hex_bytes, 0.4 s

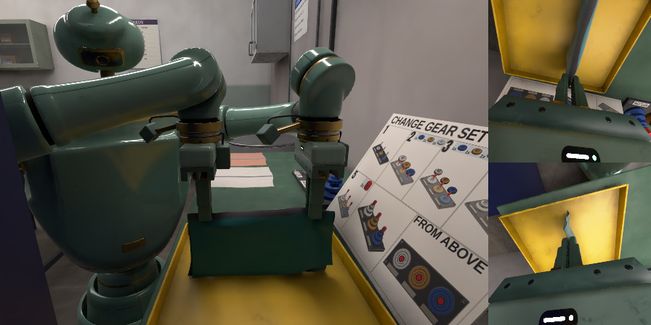R -68 193 404, 1 100 0, -3 0 100, 2. L 114 194 410, 0 100 1, -4 -1 100, 8. Base. Camera 322, 0 26 97, 100 1 0

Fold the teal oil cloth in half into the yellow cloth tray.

7FD70A907800800800F9480470690B7FE7F480DF5D800800800
